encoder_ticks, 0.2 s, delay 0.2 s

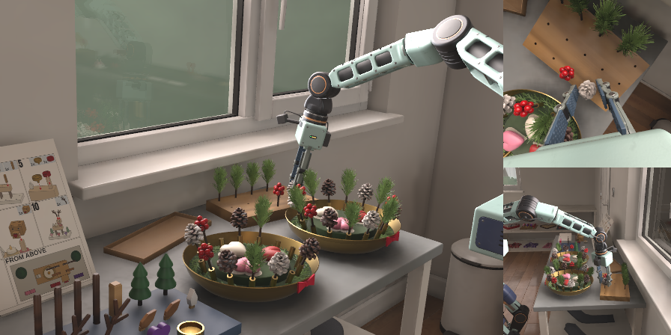R joints 35 70 45 64 -40 53 -38, 690 -104 73, 14 14 -98, 71 -71 0, 44. Torso joints 353. Base. Camera -306 1209 596, 63 -72 -28, -74 -67 6
2445,2847,2559,2782,1590,2656,1610,44,353,0,0,2048

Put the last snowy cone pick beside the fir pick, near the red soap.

2446,2847,2559,2783,1590,2655,1610,32,353,0,0,2048
